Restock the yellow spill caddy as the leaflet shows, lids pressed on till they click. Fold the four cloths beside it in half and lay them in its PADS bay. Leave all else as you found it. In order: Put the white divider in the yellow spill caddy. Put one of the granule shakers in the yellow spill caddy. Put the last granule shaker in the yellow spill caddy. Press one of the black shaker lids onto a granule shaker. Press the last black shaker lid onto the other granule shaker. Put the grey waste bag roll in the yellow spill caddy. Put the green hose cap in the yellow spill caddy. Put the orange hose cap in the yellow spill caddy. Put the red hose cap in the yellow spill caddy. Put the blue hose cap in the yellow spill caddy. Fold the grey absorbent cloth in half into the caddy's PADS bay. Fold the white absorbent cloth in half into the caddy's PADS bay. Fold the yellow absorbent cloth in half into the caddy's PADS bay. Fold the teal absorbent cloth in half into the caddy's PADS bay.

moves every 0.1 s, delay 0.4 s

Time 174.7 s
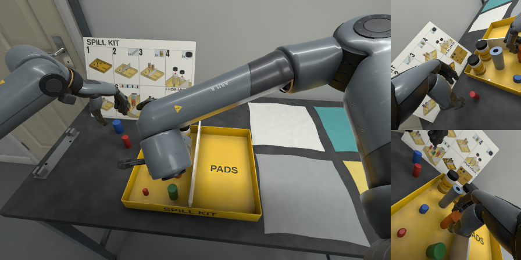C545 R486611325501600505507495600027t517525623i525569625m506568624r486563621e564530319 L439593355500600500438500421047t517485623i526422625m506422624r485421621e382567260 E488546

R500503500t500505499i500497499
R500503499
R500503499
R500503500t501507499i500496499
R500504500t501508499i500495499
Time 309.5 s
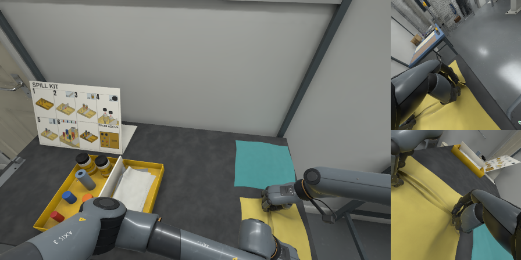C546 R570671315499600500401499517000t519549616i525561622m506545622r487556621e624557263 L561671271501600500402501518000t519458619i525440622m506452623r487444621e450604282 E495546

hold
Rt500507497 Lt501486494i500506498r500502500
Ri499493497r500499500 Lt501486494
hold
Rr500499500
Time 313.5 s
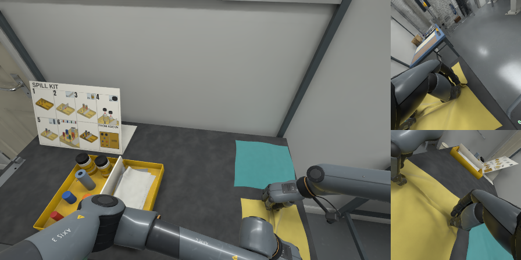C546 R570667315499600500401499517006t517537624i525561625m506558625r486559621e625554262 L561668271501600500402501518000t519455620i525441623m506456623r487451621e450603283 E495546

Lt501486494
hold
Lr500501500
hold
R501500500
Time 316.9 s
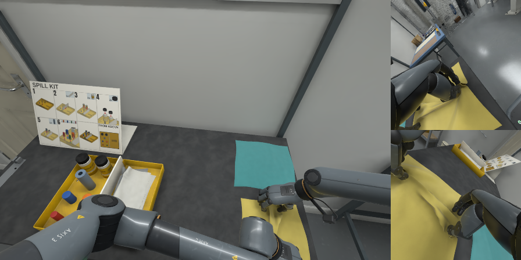C546 R570671315500600500401500517036t517520623i526573625m506573625r485573621e624557263 L561668271501600500402501518000t519455620i525440623m506456623r487452621e450603283 E495546

hold
Rt500505500i500495500m500495500r501494500
hold
Rt500505500m500495500r501494500
Rt500505500i499494500m500495500r501494500
Rt500506500m500495500r501494500
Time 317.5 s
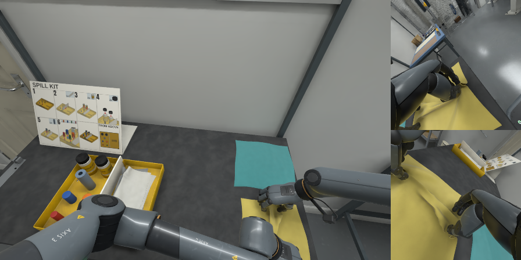C546 R570671315501600500401501517036t517521624i526573625m506573625r485573621e624557263 L561668271501600500402501518000t519455620i525440623m506456623r487452621e450603283 E495546

Ri499493500m500495500r501494500
Rt500506500m500495500r501494499
Rt500506500i500497499m500495500r501494499
Rt500506500m500495500r501494500
Rt500506500m500495500
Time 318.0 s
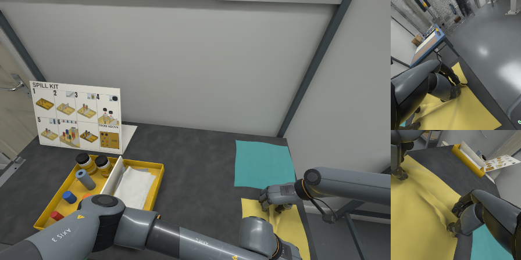C546 R570671315500600500401500517023t517527624i526570626m506565625r486563621e625557263 L561668271501600500402501518000t519455620i525440623m506456623r487452621e450603283 E495546

Rt500507500m500494500r500495500
Rt500506500m500494500r501494500
R499502500t500507499m500494499
Rt500503499m500494500r500495500
Rm500494500
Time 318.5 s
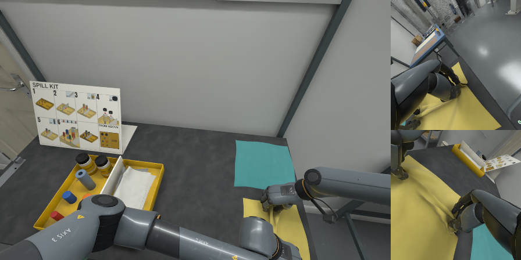C546 R570671315501600500401501517011t517535624i525567625m506558625r487555621e624557263 L561668271501600500402501518000t519455620i525440623m506456623r487452621e450603283 E495546

Rt501510497i500497499m500499499r500504500
Rt501516495i499493498m500499497
Rt502521493i499491498m500497497
R499501500
hold
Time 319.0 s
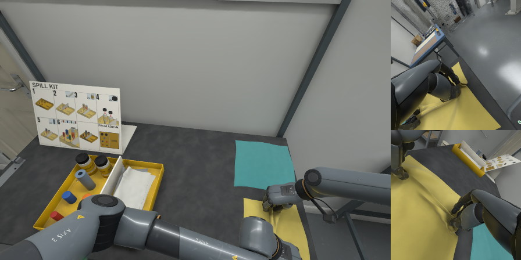C546 R570671315501600500401501517005t517536625i525567625m506550626r487548621e624557263 L561668271501600500402501518000t519455620i525440623m506456623r487452621e450603283 E495546

hold
R499502500
hold
hold
hold
hold
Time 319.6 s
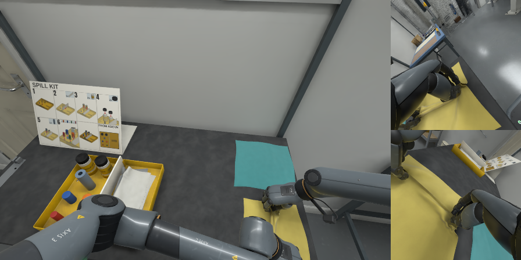C546 R570671315501600500401501517000t518544623i525560623m506553625r487553621e624557263 L561668271501600500402501518000t519455620i525440623m506456623r487452621e450603283 E495546

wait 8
R499499499
R499496499
R500494499
R500493499
R500492499
R500492499
R500493500 L500497500
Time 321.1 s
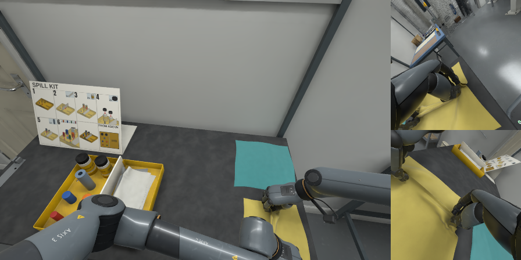C546 R570670314500600500401500517000t518544623i525560623m506553625r487553621e624556262 L561668271501600500402501518000t519455620i525440623m506456623r487452621e450603283 E495546

R500493501 L500494500
R499493500 L500493500
R499493500 L499493500
R500493500 L499493500
R500493500 L500493500
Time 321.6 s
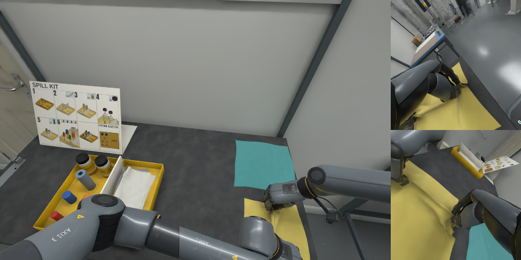C546 R570666314501600500401501517000t518544623i525560623m506553625r487553621e625553261 L561667271501600500402501518000t519455620i525440623m506456622r487452621e449603283 E495546

R500493500 L500493500
R500493500 L500493500
L500496500
hold
hold
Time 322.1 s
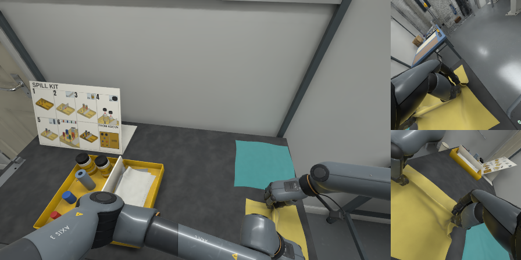C546 R570662314501600500401501517000t518544623i525560623m506553625r487553621e625550260 L561663271501600500402501518000t519455620i525440623m506457622r487452621e449602284 E495546

hold
R500499500 L500499500
R500494499 L500494500
R499489499 L500489500
R499487500 L499487499
R500487500 L499486499
R500487500 L500486500
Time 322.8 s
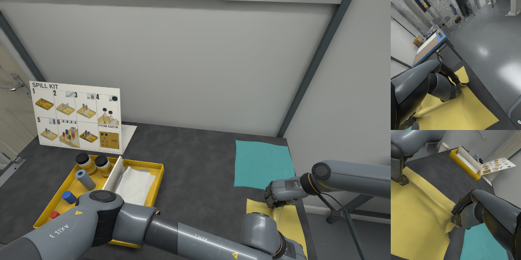C546 R570661314501600500401501517000t518544623i525560623m506553625r487553621e625549259 L561661271501600500402501518000t519455620i525440623m506457622r487452621e449601285 E495546

R499487500 L500487500
R498487501 L498486501
R496486502 L497485503
R495485503 L496485503
R494485504 L495485503
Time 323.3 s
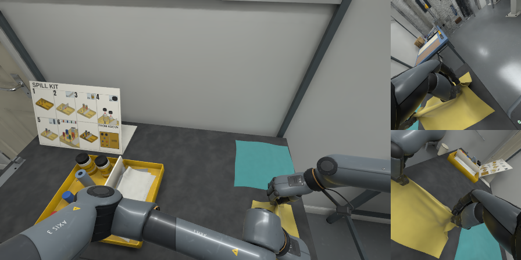C546 R570653314501600500401501517000t518544623i525560623m506553625r487553621e626544258 L561654271501600500402501517000t519455620i525440623m506457622r487452621e448600287 E495546

R494485504 L496485503
R495485504 L496485504
R495485503 L496485503
R495485503 L496485503
R495485503 L496484503
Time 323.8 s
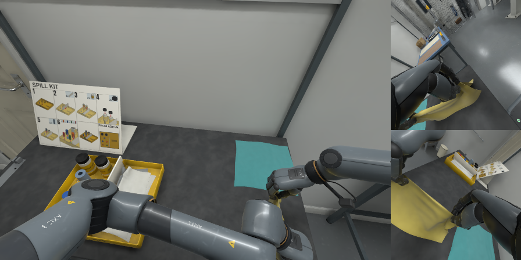C546 R568645316501600500401501517000t518544623i525560623m506553625r487553621e625540256 L559646272501600500402501517000t519455620i525440623m506457622r487452621e446597289 E495546

R495486503 L496486503
R496492502 L498491502
hold
R500500500 L500500500
hold
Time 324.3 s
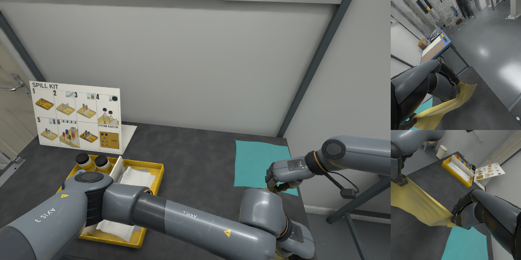C546 R565637317501600500401501517000t518544623i525560623m506553625r487553621e625536255 L557637274501600500402501517000t519455620i525440623m506457622r487452621e444594292 E495546

hold
hold
hold
hold
hold
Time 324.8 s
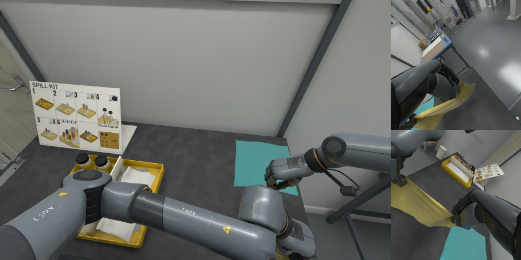C546 R564636318501600500401501517000t518544623i525560623m506553625r487553621e625535255 L557636275501600500402501517000t519455620i525440623m506457622r487452621e444593292 E495546

hold
hold
hold
hold
hold
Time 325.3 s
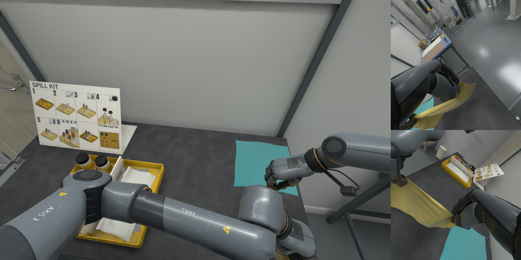C546 R565636318501600500401501517000t518544623i525560623m506553625r487553621e625535255 L557636275501600500402501517000t519455620i525440623m506457622r487452621e444593292 E495546

hold
hold
hold
hold
hold
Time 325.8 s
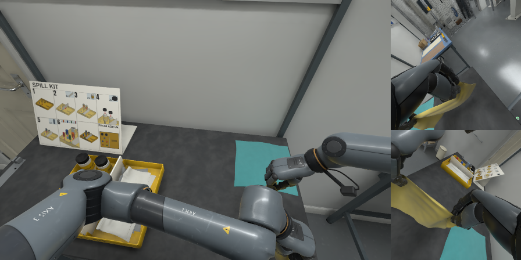C546 R565636318501600500401501517000t518544623i525560623m506553625r487553621e625535255 L557636275501600500402501517000t519455620i525440623m506457622r487452621e444593292 E495546

hold
R494499503 L493500503
R486499507 L486499507
R479499511500499500500 L480499510
R476499513 L476499513500499500500
R475499513 L475499514
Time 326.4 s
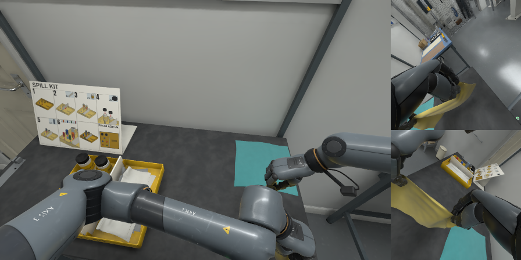C546 R564636318501600500401501517000t518544623i525560623m506553625r487553621e625535255 L556636275501600500402501518000t519455620i525440623m506457622r487452621e444593292 E495546

R475499512 L475500513
R475499512500499501500e495515519 L475500512
R475499513e494512520 L475499513500499501500
R475499513e494514518 L475499513
R475499512 L475500513
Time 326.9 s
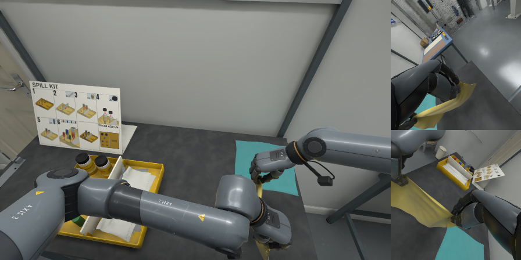C546 R553636324501600500401501516000t518544623i525560623m506553625r487553621e625543261 L545635281501600501401501517000t519455620i525440623m506457622r487452621e433591292 E495546

R475499512500499500500 L475500512
R475499512 L475499512500499501500
R475499511 L475500511
R474500510 L474500510
R473500508 L473500509
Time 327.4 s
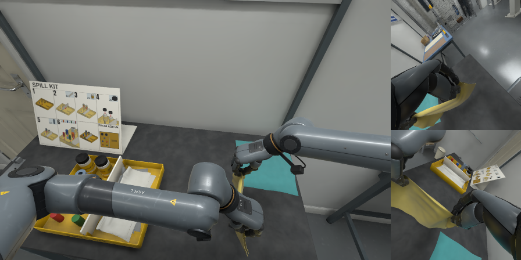C546 R539635331500600500401500515000t518544623i525560623m506553625r487553621e621551271 L531635288501600501401501516000t519455620i525440623m506457622r487452621e419587291 E495546

R473500507 L473500508
R473500507500500501500 L473500507
R473500507 L473500507
R473500507 L473501507e480485489
R473500507 L473501507e481483489
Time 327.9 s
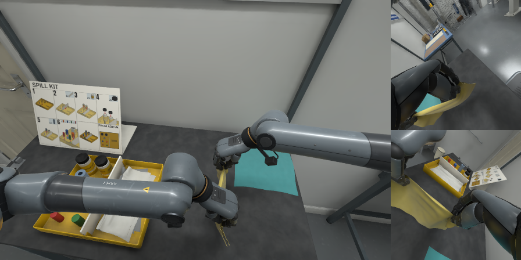C546 R524635337501600499401501514000t518544623i525560623m506553625r487553621e615559282 L516635294500600501401500515000t519455620i525440623m506457622r487452621e406581286 E495546

R473501507 L472501507
R473500507 L473500507
R473500505e482505515 L473500505
R473500503 L472501503
R473501501 L472501501
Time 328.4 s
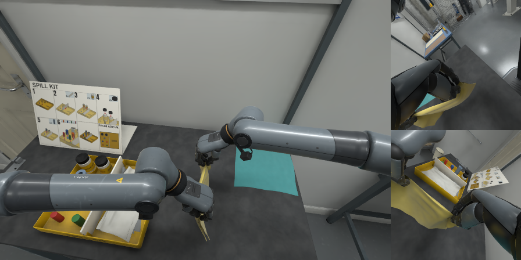C546 R509636341500600499401500514000t518544623i525560623m506553625r487553621e606566291 L501636298500600501401500515000t519455620i525440623m506457622r487452621e394574280 E495546

R472501500 L473501500
R473502499 L472502499
R473502499 L472502499
R472502499 L473502499
R472503498 L473503498
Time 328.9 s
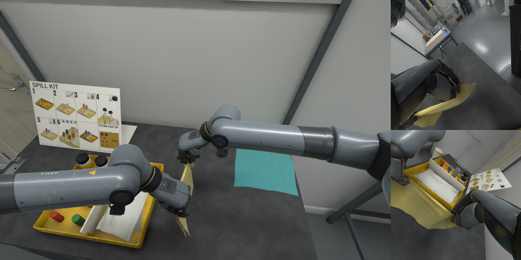C546 R494636343500600499401500514000t518544623i525560623m506553625r487553621e596570299 L486636300500600500401500515000t519455620i525440623m506457622r487452621e385566271 E495546

R473504497 L472505497
R473505497 L473506498
R474507498 L473508498
R474509499 L474509499
R474509500 L474509501
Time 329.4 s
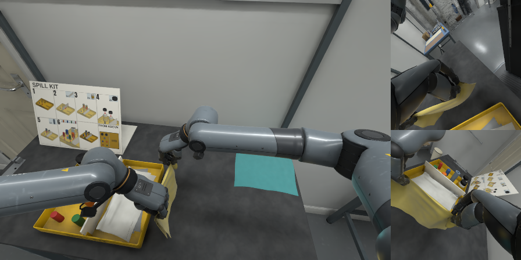C546 R479638342500600499401500514000t518544623i525560623m506553625r487553621e584574304 L470637299500600500401500514000t519455620i525440623m506457622r487452621e378558261 E495546

R475509501 L474510502
R475510503e475503504 L475510503
R475510504 L475510503
R475510503 L475510503
R475511503 L474511503e499495497
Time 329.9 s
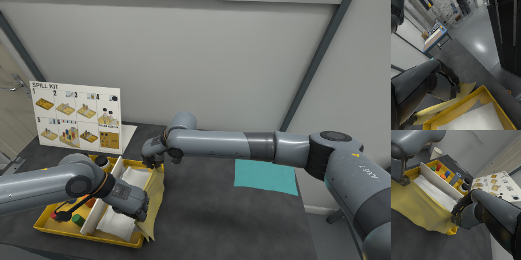C546 R464642342500600500401500514000t518545623i525560623m506553625r487553621e571579307 L456642299500600500401500514000t519455620i525440623m506457622r487452621e375553252 E495546

R475511504 L475512503
R476512504 L476513504
R477513503 L476514504
R477514503 L477514504
R476514503 L478515503
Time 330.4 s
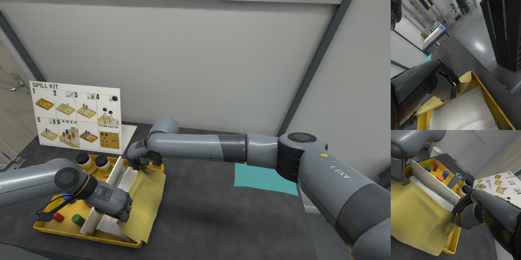C546 R450648344500600500401500514000t518545623i525560623m506553625r487553621e556581308 L441648301500600500401500514000t519455620i525440623m506457622r487452621e374551249 E495546

R477513503 L479515502
R483510503 L484512502500500500500
R489507502 L490508502
L496504501
R500500500
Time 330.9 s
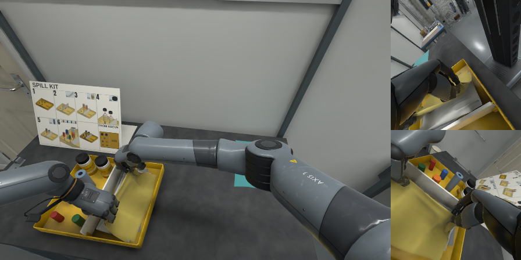C546 R437656346500600500401500514000t518545623i525560623m506553625r487553621e539583305 L429656302500600500401500515000t519455620i525440623m506457622r487452621e374553248 E495546

R501500500
hold
hold
hold
R502502502 L501501501
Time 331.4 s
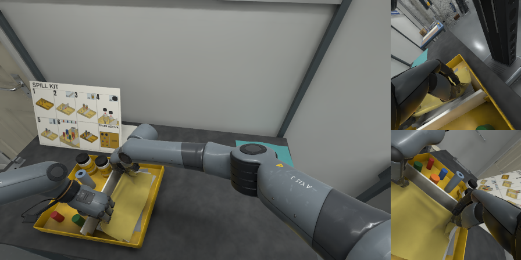C546 R433658346500600500401500514000t518545623i525560623m506553625r487553621e531583302 L425660303500600500401500515000t519455620i525440623m506457622r487452621e374555248 E495546

R504503503 L502503501
R504504503 L503503502
R504504503 L502503502
R502502502 L501502501
hold
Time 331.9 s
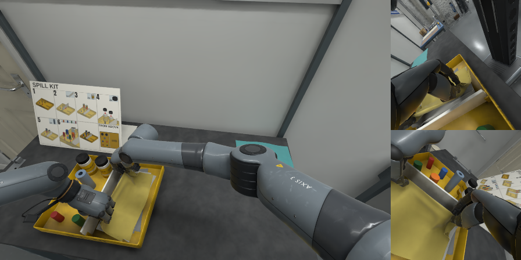C546 R433659347500600500401500514000t518545623i525560623m506553625r487553621e531583302 L425660303500600500401500515000t519455620i525440623m506457622r487452621e374555248 E495546

hold
hold
R501500500 L501500500
R502500500t500508496i500499499m500497498r500503500 L502500500t500492496i499507498m500498500r500497500
Rt499495499i500503500m500506499r499509500 Lt499505501i500499500m500487502r499492500
R502500500t499484501i501507502m500513500r499511500 L502499499t498517503i501494501m500481502r498482500
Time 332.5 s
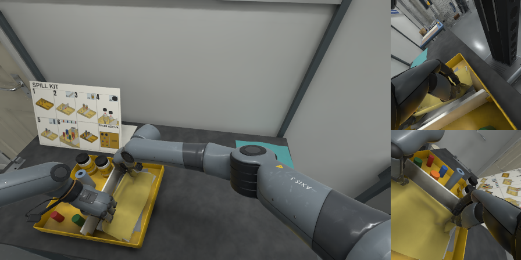C546 R434660348500600500401500514000t518545623i525560623m506553625r487553621e531584302 L426661304500600500401500515000t519455620i525440623m506457622r487452621e374557249 E495546

Rt499481501m500514500r499509499 L502499499t498520503i501492501m500478502r499486500
R501500499i500505501r499507500 L502500500
R501500499 L502500500t500507501m500493501r499494500
R502500500m500501500 L502500500r500496500
hold
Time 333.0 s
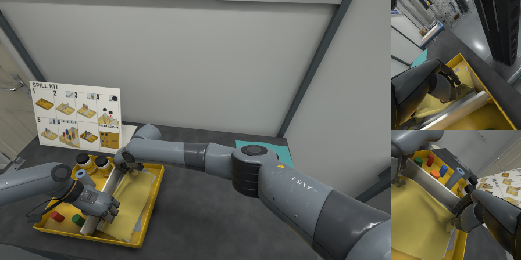C546 R435660348500600500401500514010t517536623i525565624m506561625r486562621e532584302 L427661304500600500401500515007t518463622i525437624m506443624r486440621e374557249 E495546

hold
hold
R500495500 L500496500
R500491500 L501492500
R500490500 L501490500
R500491499 L501490499
